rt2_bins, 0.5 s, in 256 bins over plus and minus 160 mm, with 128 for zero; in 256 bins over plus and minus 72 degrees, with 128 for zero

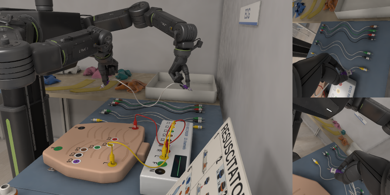R 325 -41 210, -1 9 -100, -20 98 9, 2, tips 14 28 104, 13 49 106, 6 37 56, -8 35 49, -18 34 45. L 609 79 189, 45 -24 -86, 76 -40 51, 2, tips 14 -29 105, 13 -51 106, 5 -37 56, -9 -35 49, -18 -34 45. Base. Camera 728 -855 431, -27 91 -30, 96 29 0

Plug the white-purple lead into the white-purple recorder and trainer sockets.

0 128 129 128 128 128 128 255 128 128 128 128 128 128 128 128 128 128 128 128 128 128 128 128 129 128 128 128 128 253 128 128 128 128 128 128 128 128 128 128 128 128 128 128 128 126 157 109
